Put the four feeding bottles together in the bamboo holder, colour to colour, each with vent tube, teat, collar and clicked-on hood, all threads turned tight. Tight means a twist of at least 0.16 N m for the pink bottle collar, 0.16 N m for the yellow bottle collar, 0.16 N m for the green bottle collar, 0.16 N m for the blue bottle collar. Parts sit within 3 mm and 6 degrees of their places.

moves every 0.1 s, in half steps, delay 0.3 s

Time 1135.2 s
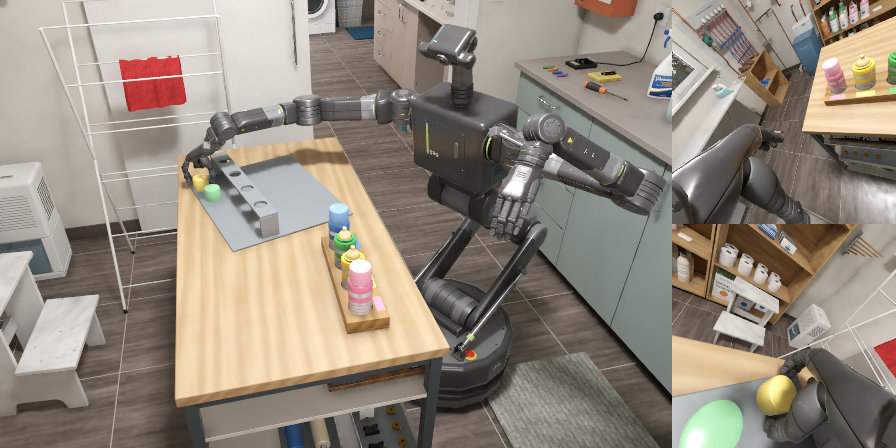C534 R380726660500600500403500523068t515506624i524589626m506589625r490540566l479539559e471681696 L594678517500600500559500581096t515512623i521394624m504394625r487393622l472396602e677670536

Ri500496500m500495500
Rt499504500i500496500m500495500
Rt499504500i500495500m500495500
Rt500504500i500495500m500495500
Rt500499500i500495500m500499500
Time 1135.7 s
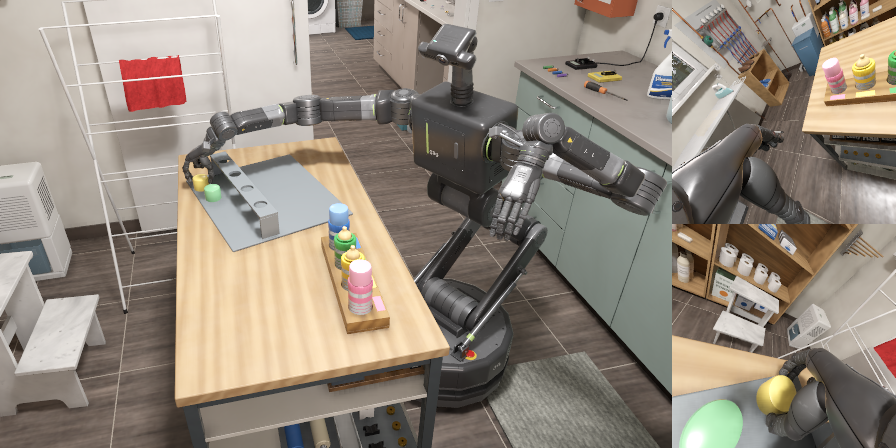C534 R380726660500600500403500523055t516513624i523583626m506582626r490540566l479539559e471681697 L594678517500600500559500581096t515512623i521394624m504394625r487393622l472396602e677670536

Rt501508499m500496498r500500499
Rt502529494i499488498m500487496r500500497l500500498
Rt504546484i498479495m499479493
R500482500t505549481i498476494m499477492r500500497l501500497
R500456500500496500500t505549480i497473493m499474491r500500497
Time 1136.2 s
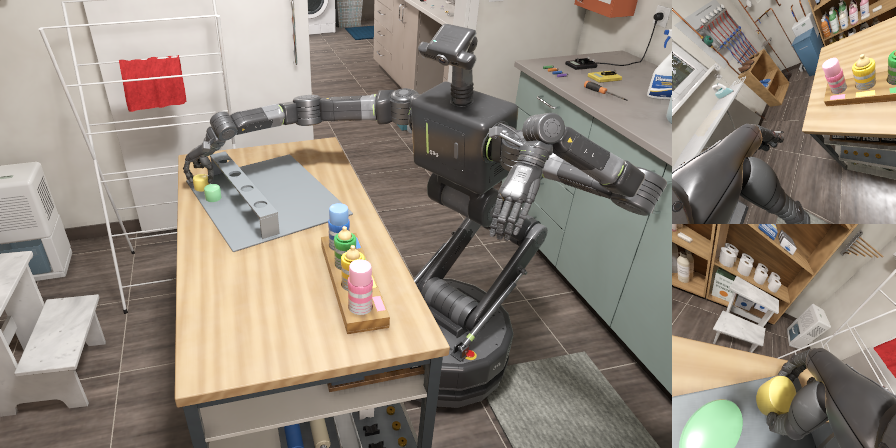C534 R380726660500600500403500523047t515515624i524577626m506576625r490540566l479540559e471681696 L594678517500600500559500581096t515512623i521394624m504394625r487393622l472396602e677670536

R505420496500490500500r500500497l501501498
R513392489500482500500r500500497l500500498
R532390467500476500500t506549479r500500497l500500498
R560412437500474500500
R581446414500474500500r500501497l500501498
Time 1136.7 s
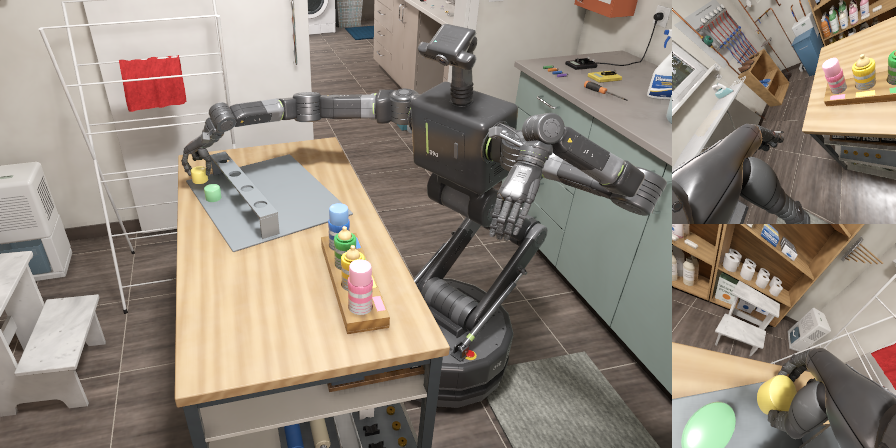C534 R380719660500600500402500520043t515518624i524577626m505575625r490540562l479540556e471678697 L594678517500600500559500581096t515512623i521394624m504394625r487393622l472396602e677670536

R590470403500474500500
R592482398499476498500
R594488397499478498500t505549479r500501499l500501498
R596488396499478498500
R596486396499476498500
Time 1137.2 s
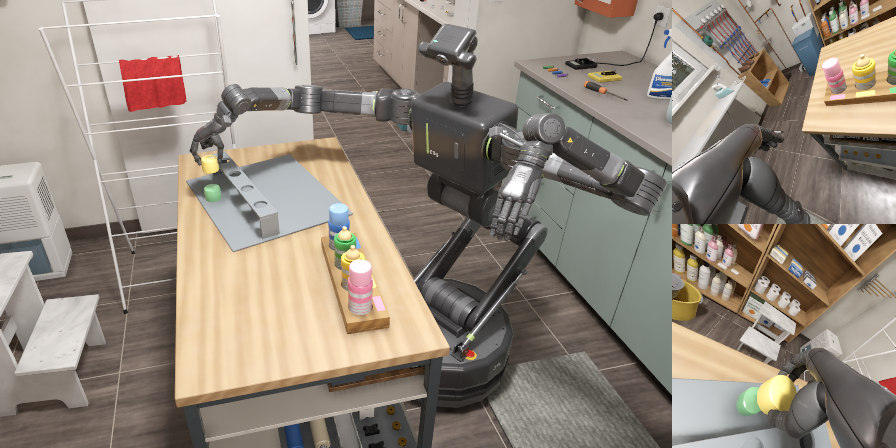C534 R397700641499600500400499497043t515518624i524577626m505575625r490541557l478541552e472672700 L594678517500600500559500581096t515512623i521394624m504394625r487393622l472396602e677670536

R592486398499476498500r499501499
R592486398499476498500
R593486399500476500500
R595486399500476500500
R593486399500478500500
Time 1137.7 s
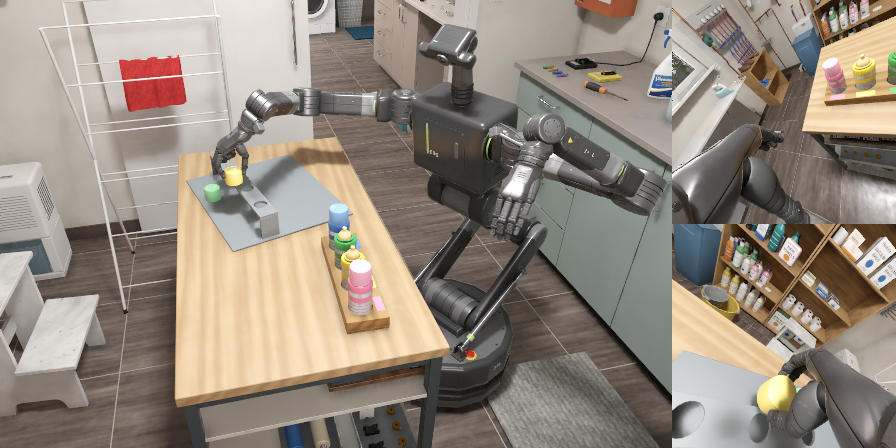C534 R420697615500600500403500477043t515518624i524577626m505575625r490542556l478542551e471672693 L594678517500600500559500581096t515512623i521394624m504394625r487393622l472396602e677670536

R593486399499478498500
R593484399499476498500
R595486399499476498500
R593486399500476500500
R593486399500478500500
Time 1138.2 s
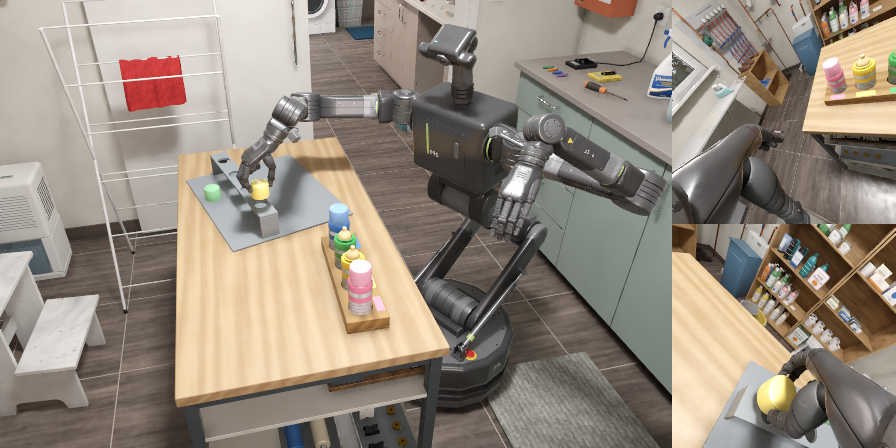C534 R443694590500600500409500459043t515518624i524577626m505575625r490542556l478542551e471670678 L594678517500600500559500581096t515512623i521394624m504394625r487393622l472396602e677670536

R593484399500478500500t504549479i497473492m501475491r500501500
R594484401498478501500
R593486399498476501500
R593486399498476501500
R592486402499476498500
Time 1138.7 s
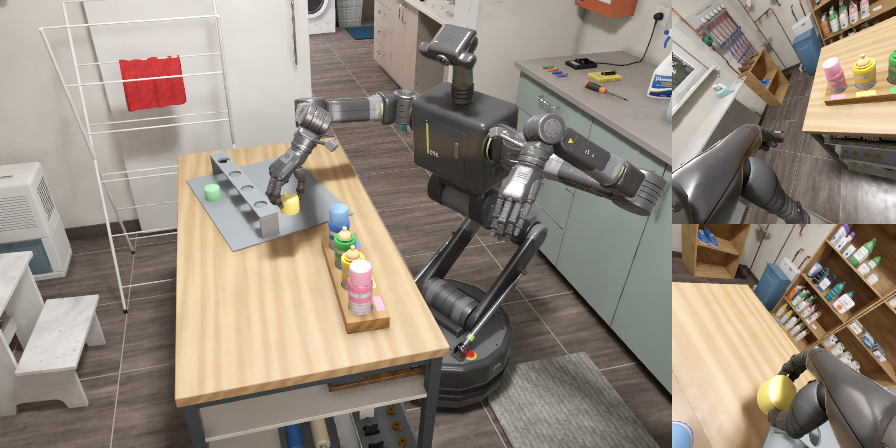C534 R466691564500600501419501441043t515518624i523577626m506576625r490542556l478542551e475666656 L594678517500600500559500581096t515512623i521394624m504394625r487393622l472396602e677670536

R594486401499476498500
R594484401498478501500
R592484402498478501500e585464419
R578488418498480501500e581456436
R555488441498486501500e567460456
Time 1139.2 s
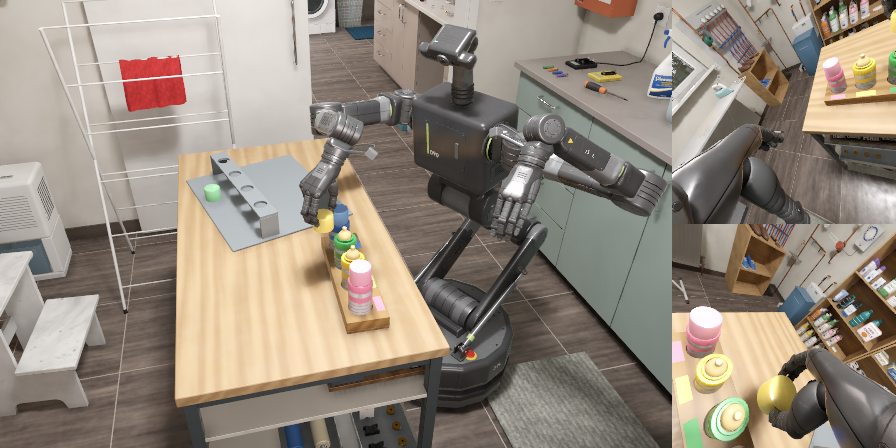C534 R489688538501600501433501426043t513518624i524577625m506576625r490543556l478542551e489662633 L594678517500600500558500581096t515512623i521394624m504394625r487393622l472396602e676670535

R532490467498492501500e545478473
R515494484498496501500e527488486
R506496493e515496490
Re507504495
R501496502497500499500
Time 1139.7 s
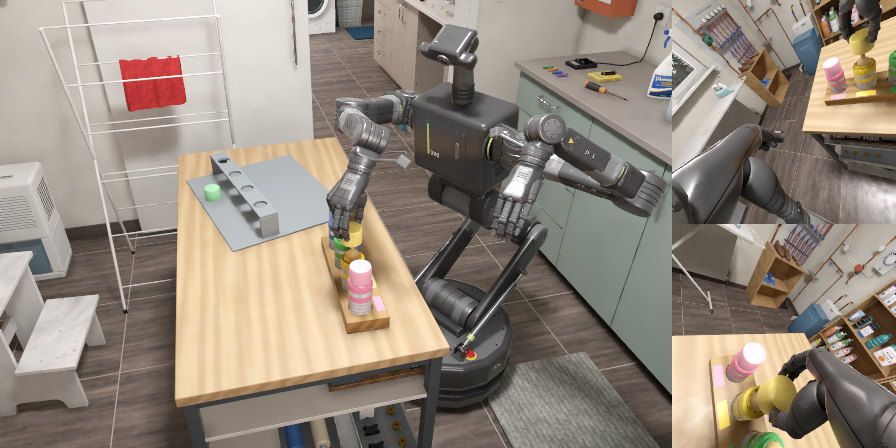C534 R505686522500600501443501418043t513518624i524577625m506576625r490543556l478542551e506654619 L594678517500600500558500581096t515512623i521394624m504394625r487393622l472396602e676670535

hold
Rt507549479
hold
hold
hold
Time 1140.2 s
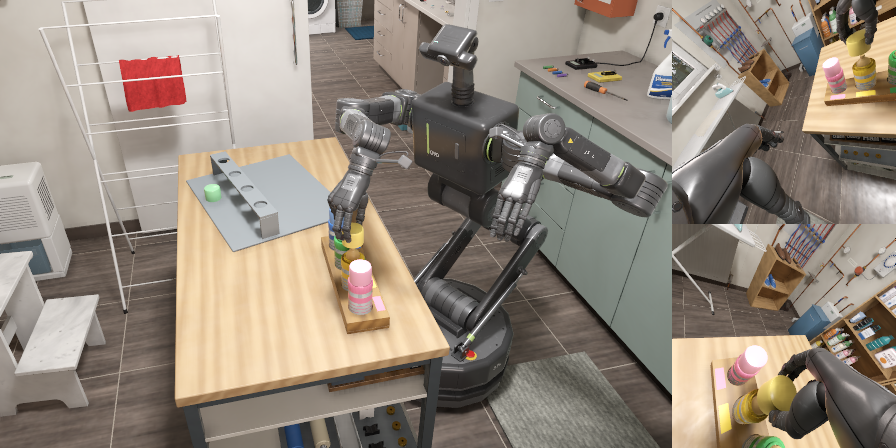C534 R505686521500600500443500418043t513518624i524577625m506576625r490543556l478542551e507654618 L594678517500600500559500581096t515512623i521394624m504394625r487393622l472396602e676670535

hold
R498498505
R498498507
hold
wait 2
R504512505
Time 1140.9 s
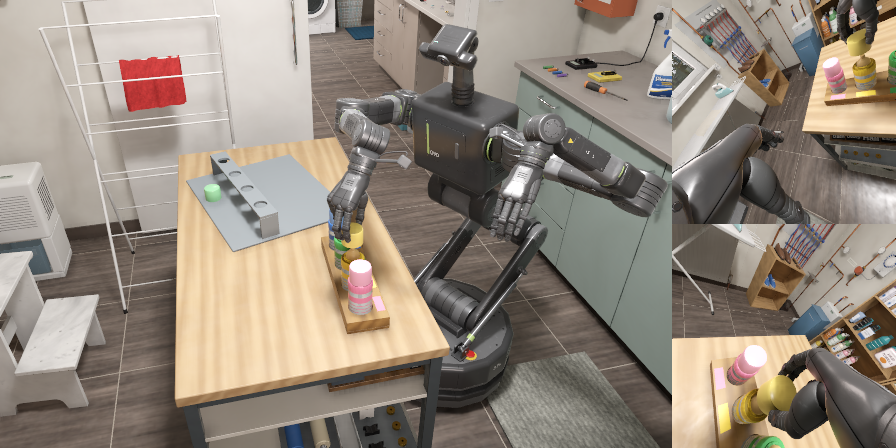C534 R505686521500600500443500418043t514518624i524577625m506576625r490543556l478542551e507654619 L594678517500600500558500581096t515512623i521394624m504394625r487393622l472396602e676670535

R503528509
R503538509
R500536506
R501532504
R501530502502500499500
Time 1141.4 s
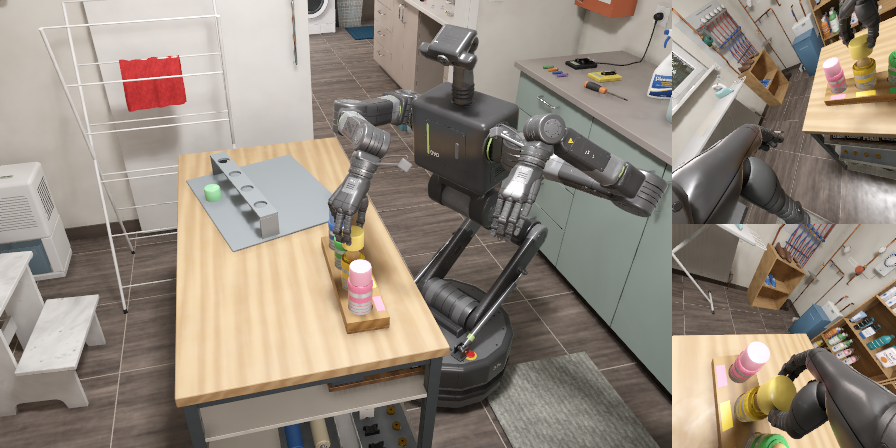C534 R505690522500600500443500418043t514518624i524577625m506576625r490543556l478542551e505655619 L594678517500600500559500581096t515512623i521394624m504394625r487393622l472396602e676670535

R501528504t508549479
R501526504
R500526504
R500534504
R499534503t505549479i498474493m499475491
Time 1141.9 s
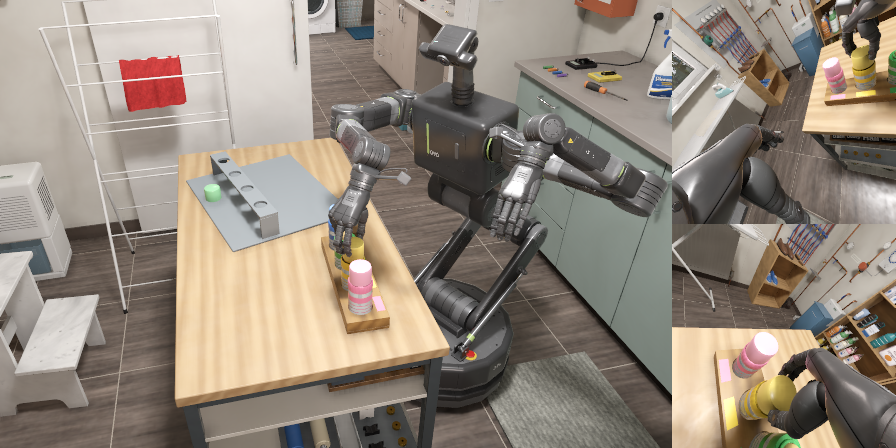C534 R505697522500600501443501418043t515517624i524577625m506576625r490543556l478542551e503659620 L594678517500600500559500581096t515512623i521394624m504394625r487393622l472396602e676670535

hold
R499532503506500498500
hold
hold
hold
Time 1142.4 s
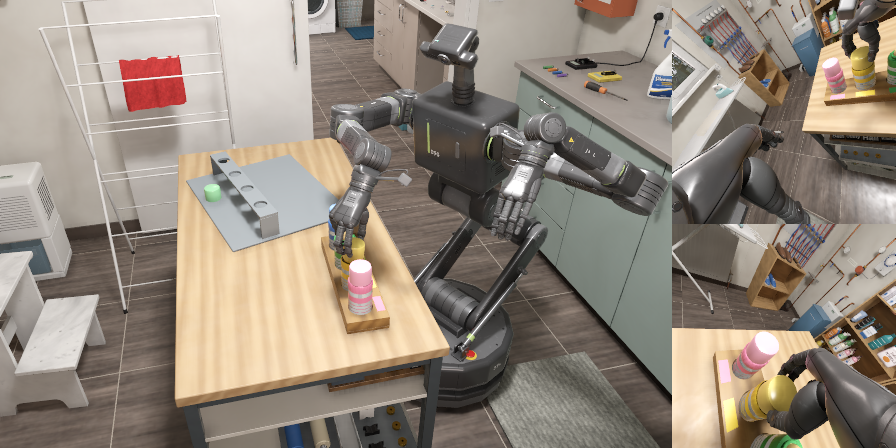C534 R506698522499600499443498418043t516517624i525575625m506575624r490543556l478542551e503660620 L595678518499600500559500581096t515512623i521394624m504394625r487393622l472396602e676670535

R502498506
R501476504
R501454504
R501436504
R502440506
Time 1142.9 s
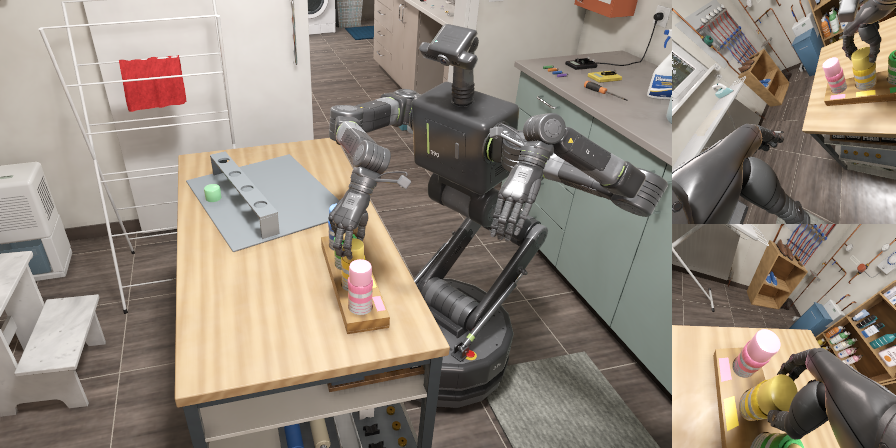C534 R505699522499600500443500418043t515517624i526576625m506575625r490543556l478542551e503661620 L594678517500600500558500581096t515512623i521394624m504394625r487393622l472396602e676670535

R502452506
R500468504
R499482503e510484498
hold
hold
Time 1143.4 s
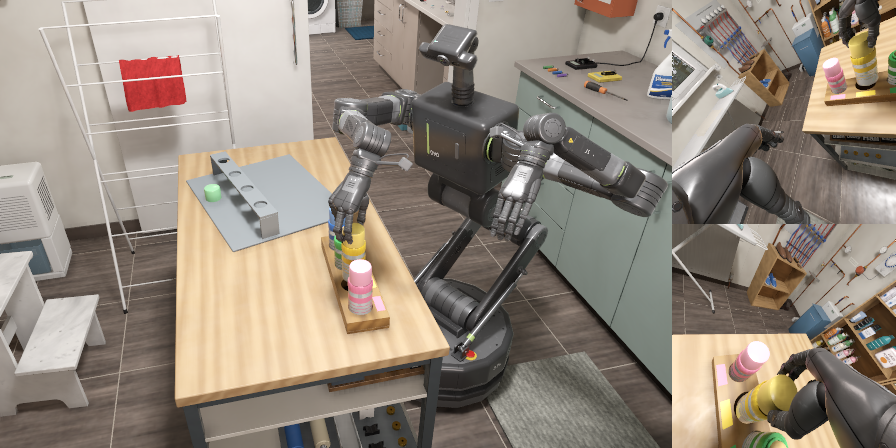C534 R506687522500600501443501418043t515517624i526576625m506575625r490543556l478542551e505654619 L594678517500600500558500581096t515512623i521394624m504394625r487393622l472396602e676670535

hold
hold
hold
R498512507496500500500
R500528511493500498500
R500538511493500498500
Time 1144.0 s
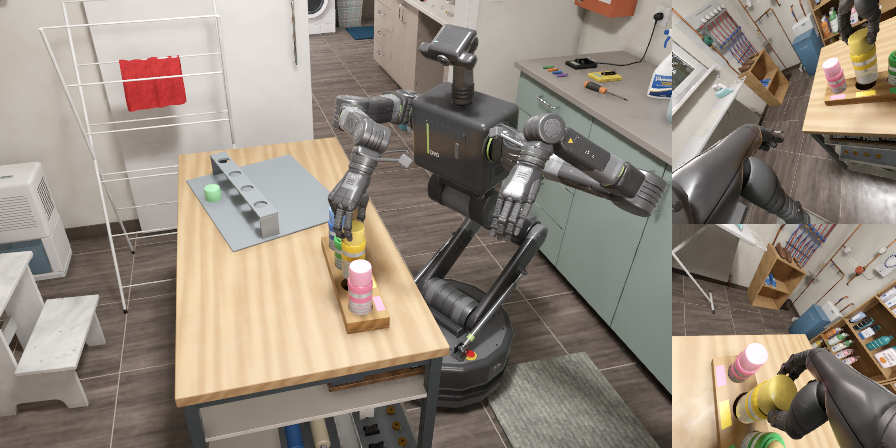C534 R505686522500600501443501418043t515517624i526576625m506575625r490543556l478542551e506652619 L594678517500600500559500581096t515512623i521394624m504394625r487393622l472396602e676670535

R500534506
R501534504
R501532504
R500542504
R495550504
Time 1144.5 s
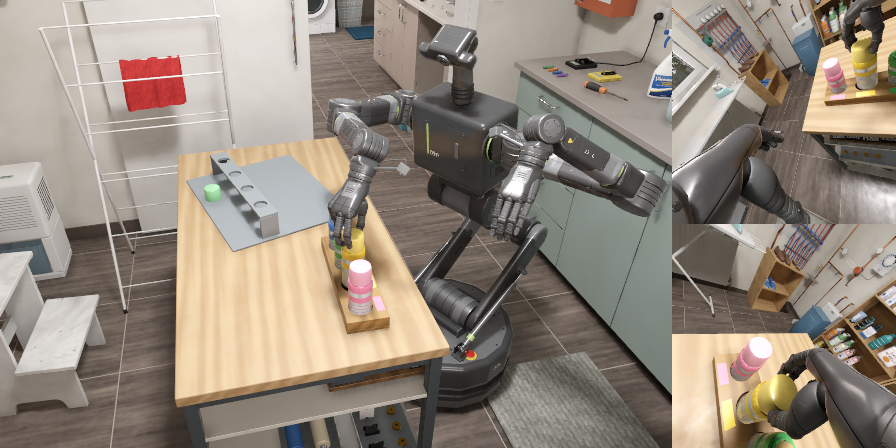C534 R505692523501600497443498418043t515517624i526576625m506575625r490543556l478542551e501656622 L594678517500600500559500581096t515512623i521394624m504394625r487393622l472396602e676670535

R495550504
hold
R498520507
hold
hold
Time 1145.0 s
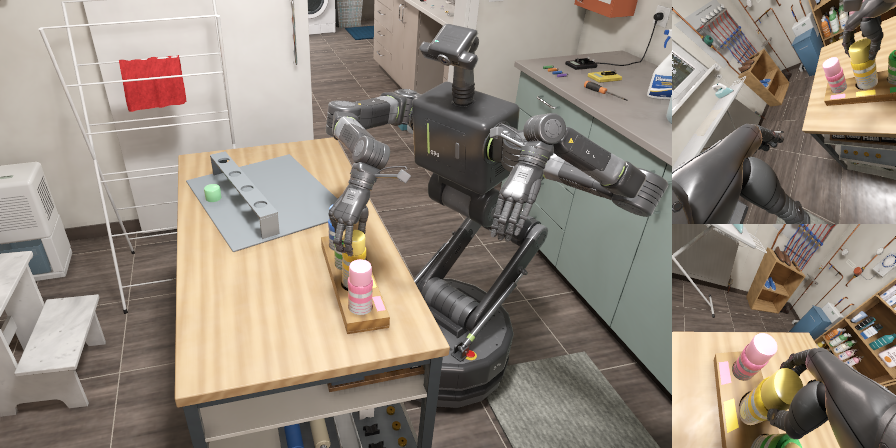C534 R506697522500600496444497417042t516518624i527577625m505575624r490543556l478542551e500658622 L594678517500600500558500581096t515512623i521394624m504394625r487393622l472396602e676670535

hold
R498504505
R498486505
R500466504
R500448504
R501446504
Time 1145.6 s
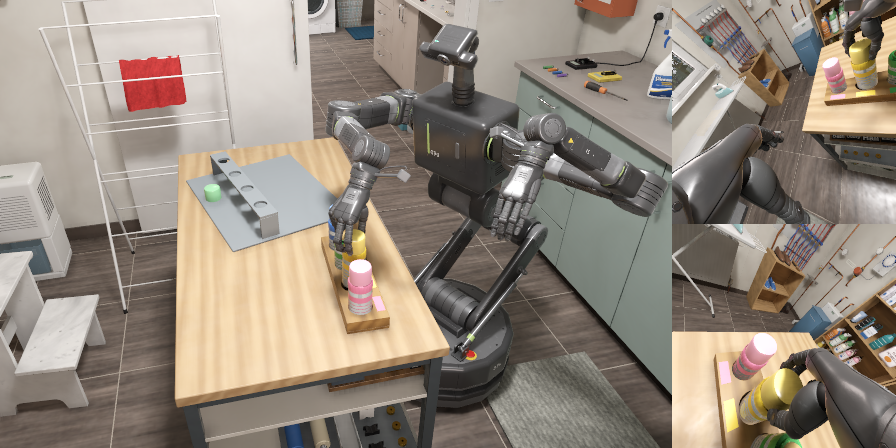C534 R505696523500600496443497418042t516518624i527577625m505575624r490543556l478542551e500658622 L595678517500600500559500581096t515512623i521394624m504394625r487393622l472396602e676670535

R501458504
R501474504
R501484502
hold
hold
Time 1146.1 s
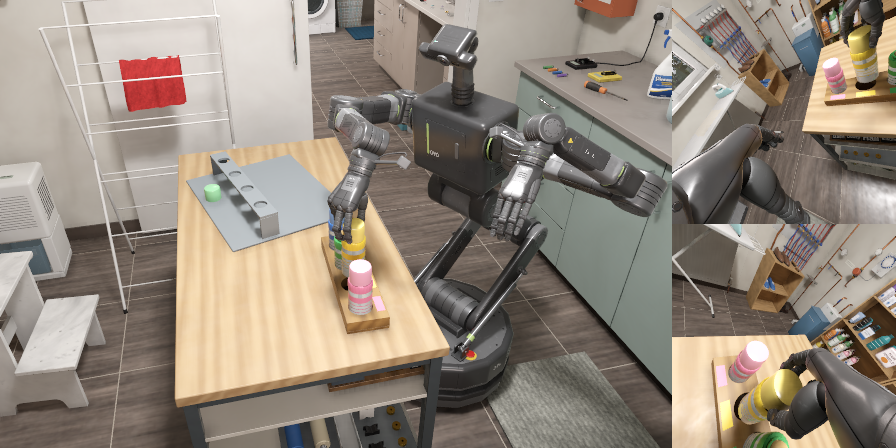C534 R505687523501600497443498418042t516518624i527577625m505575625r490543556l478542551e502653622 L594678517500600500559500581096t515512623i521394624m504394625r487393622l472396602e676670535

hold
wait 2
R498512507495500498500
R500528511492500496500
R500538511493500498500
R500534506
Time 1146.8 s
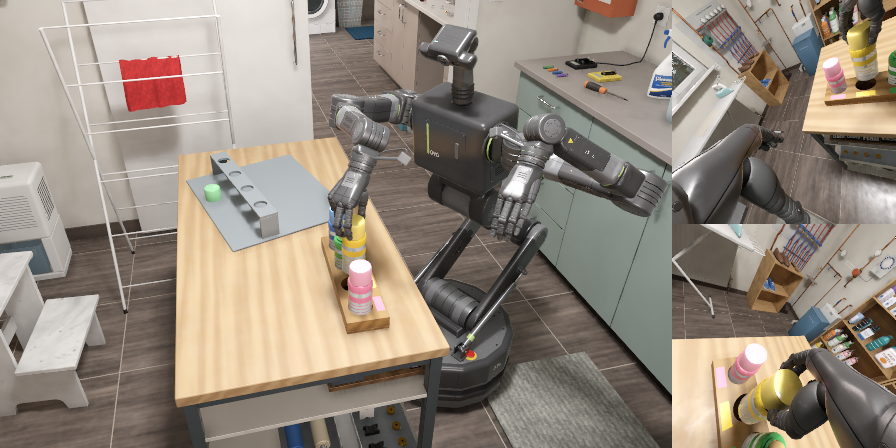C534 R505686523501600497443498418042t516518624i527577625m505575625r490543556l478542551e503652622 L594678517500600500559500581096t515512623i521394624m504394625r487393622l472396602e676670535

R501534504
R501534502
R501534502
R500532504
R502540506
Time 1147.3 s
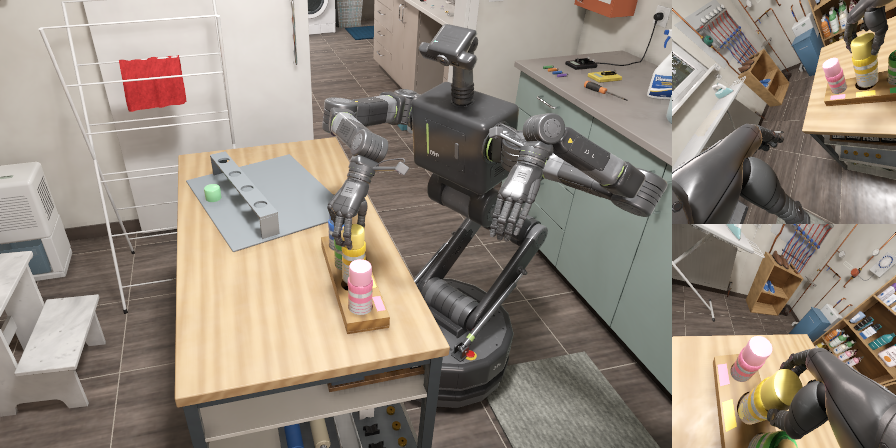C534 R505694524502600493443495418042t516518624i527577625m505575625r490543556l478542551e498657624 L594678517500600500559500581096t515512623i521394624m504394625r487393622l472396602e676670535

R501548504
R501548502
hold
R500546504
hold
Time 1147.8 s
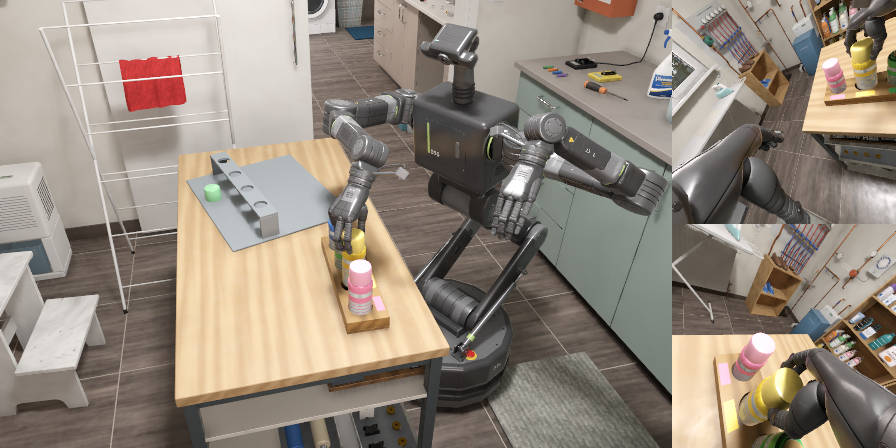C534 R505697524501600491443493418042t516519624i527578625m505575624r490543556l478542551e497659625 L595678518499600500559500581096t515512623i521394624m504394625r487393622l472396602e676670535

hold
R498524505
R498502505
R498478505
R500454504
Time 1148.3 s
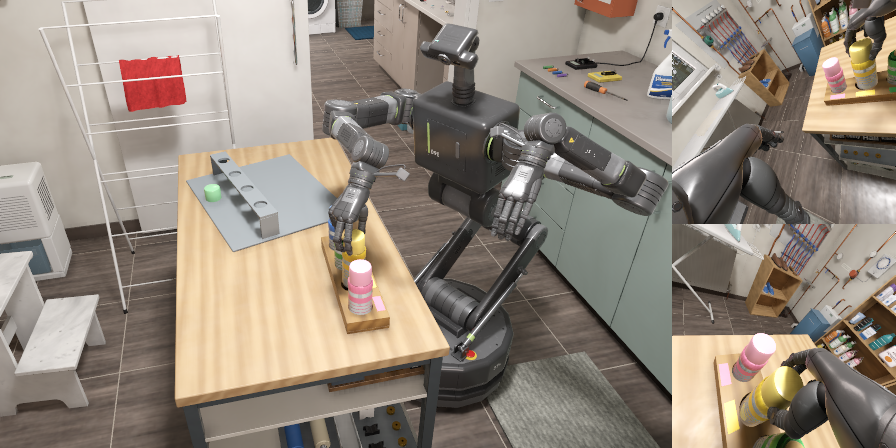C534 R506697524501600491443493418042t517520624i527579625m505576624r490543556l478542551e497659625 L595678518499600500558500581096t515512623i521394624m504394625r487393622l472396602e676670535

R501440504
R504446505
R501466504
R499480503
hold
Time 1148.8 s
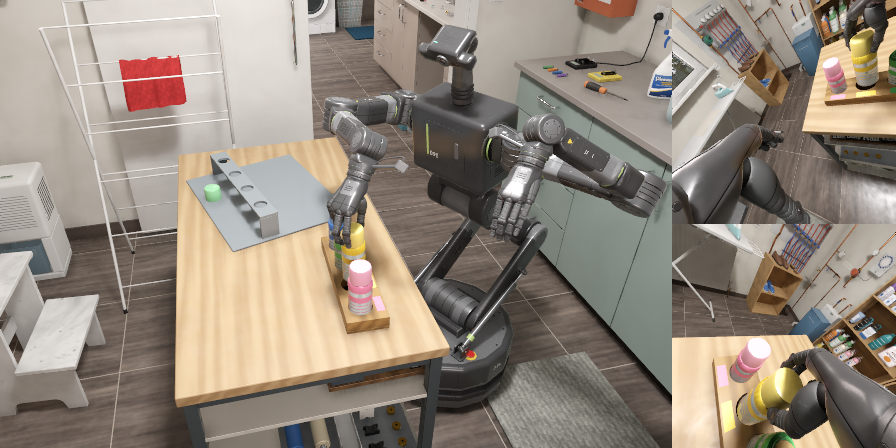C534 R505690524502600493443496418042t517520624i527579625m505576625r490543556l478542551e499655624 L594678517500600500559500581096t515512623i521394624m504394625r487393622l472396602e676670535

hold
hold
hold
hold
R499508498497500503500
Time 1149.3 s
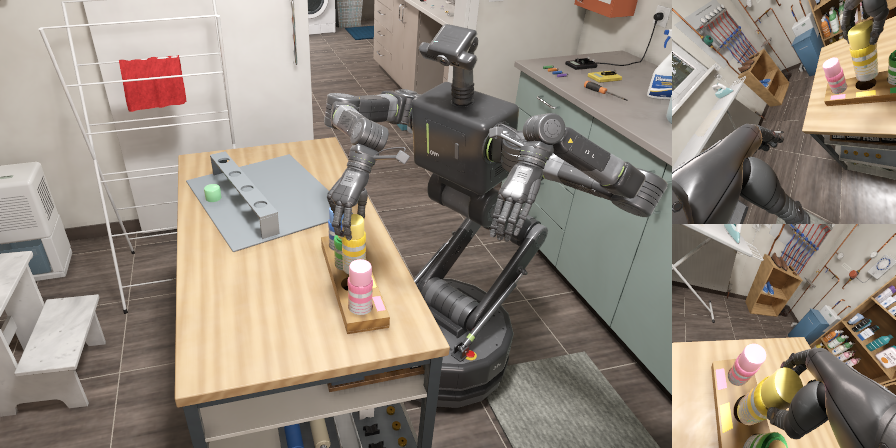C534 R505686524502600493443496418042t517520624i527579625m505576625r490543556l478542551e500653624 L594678517500600500559500581096t515512623i521394624m504394625r487393622l472396602e676670535

R498518494495500504500
R499528496497500503500
R497528499
R499526503
R501522504
R501514504
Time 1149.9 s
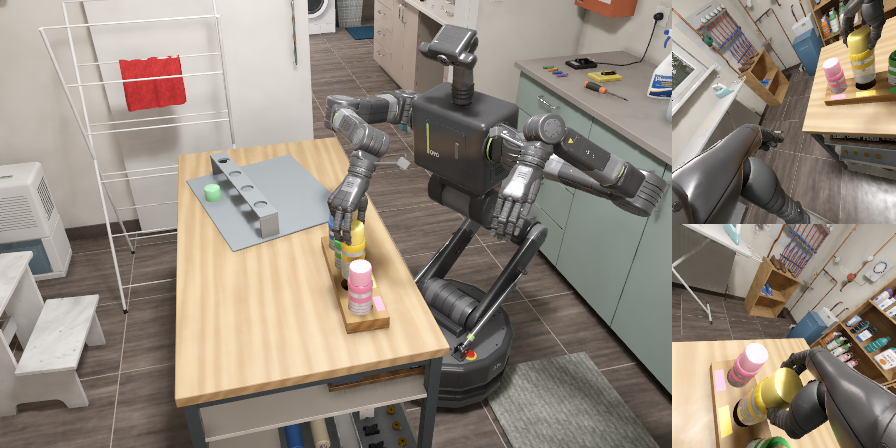C534 R505690523500600492444493418042t517520624i527579625m505576625r490543556l478542551e500654624 L594678517500600500559500581096t515512623i521394624m504394625r487393622l472396602e676670535

R499506503
R499502503
hold
hold
hold
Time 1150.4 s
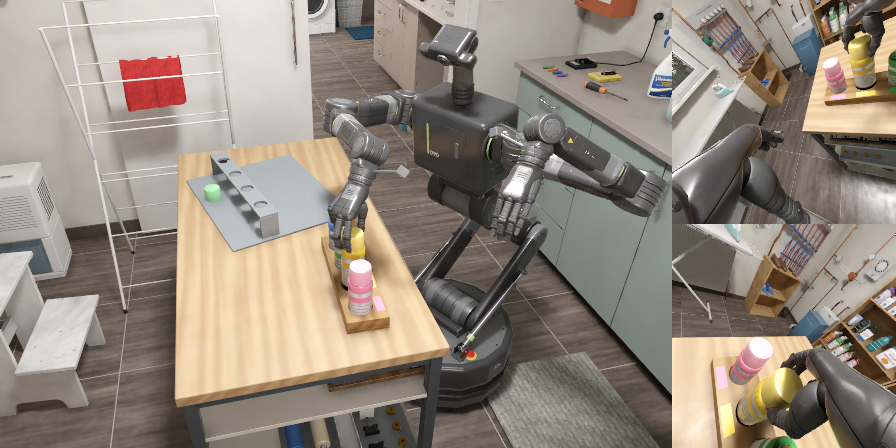C534 R505694522500600492444493418042t517520624i527579625m505576625r490543556l478542551e499657624 L594678517500600500559500581096t515512623i521394624m504394625r487393622l472396602e676670535

hold
R500498504
R500504504
R499508503
R501510502
R501510502
R501510504
R501510504
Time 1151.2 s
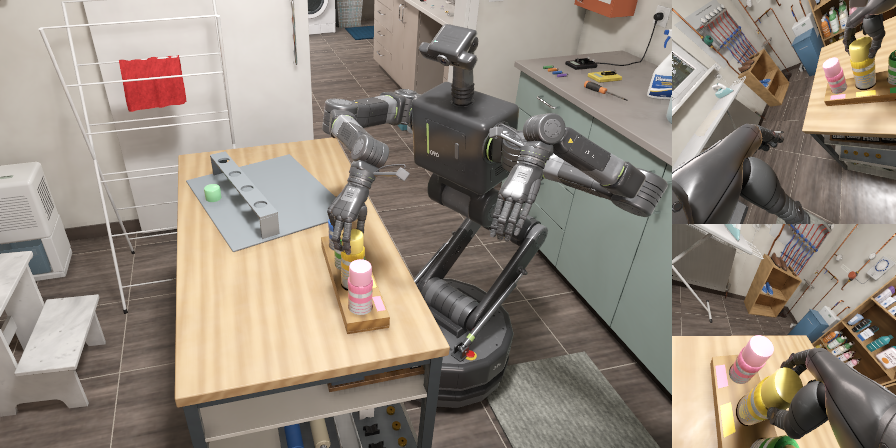C534 R505696523500600492443493418042t517520624i527579625m505576625r490543556l478542551e498657624 L594678517500600500559500581096t515512623i521394624m504394625r487393622l472396602e676670535

R501508504
R501508504
R499508503
R499510503
R499510503
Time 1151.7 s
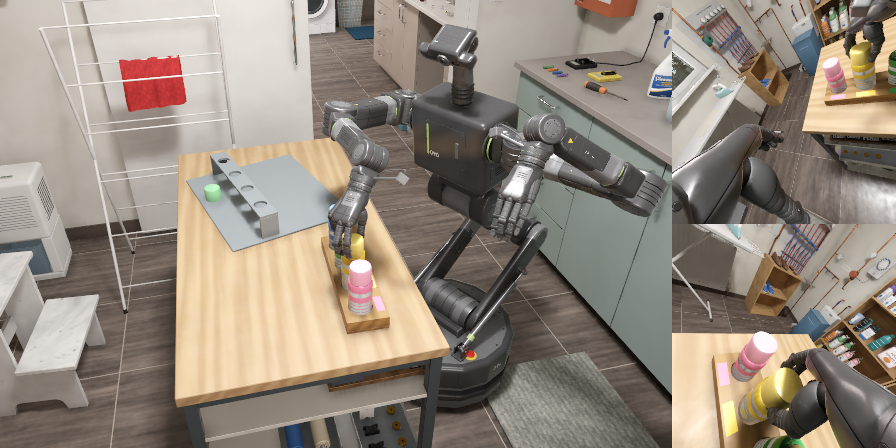C534 R505699523500600492444493418042t517520624i527579625m505576625r490543556l478542551e498659624 L594678517500600500559500581096t515512623i521394624m504394625r487393622l472396602e676670535

R501510504
R501510504
R501510504
hold
R501500502
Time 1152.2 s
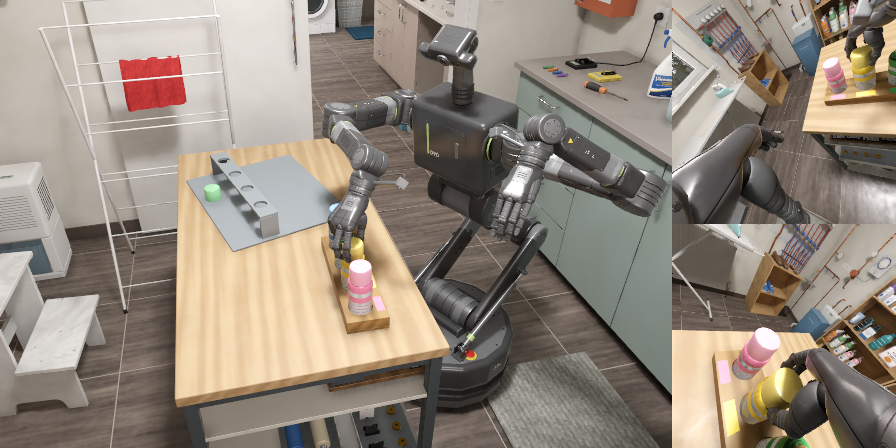C534 R505702523500600492443493418042t517520624i527579625m505576625r490543556l478542551e498660624 L594678517500600500559500581096t515512623i521394624m504394625r487393622l472396602e676670535

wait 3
Rt502530491i496483497m500484495
R499498503t500505500i499497500m500497500
R499496503t500499500i500501500m500501500
R499494503t500499500i501502500m500502500
R501494504t500500499i500502500m500502500
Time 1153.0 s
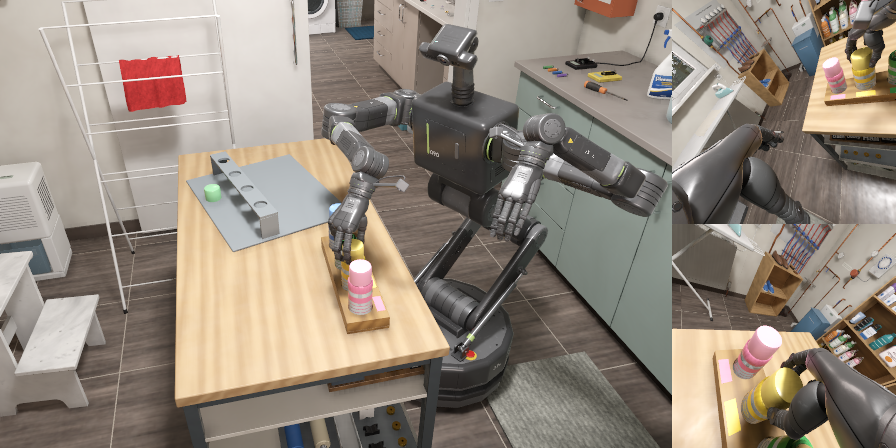C534 R505703523500600491443493418043t517519624i527579625m505576625r490543556l478542551e497661624 L594678517500600500559500581096t515512623i521394624m504394625r487393622l472396602e676670535

R501488504t500499499i500502500m500502500
R501466502502500499500t499492500i499507500m501507500r500499502l500499502
R500444500506500500500t499487500i498510500m501511500r500497504l500499503
R503438497511500500500t498491501i498507500m501508500r500498506l501498506
R504446494513500500500t499497500i498501500m501503500r500499503l500500504
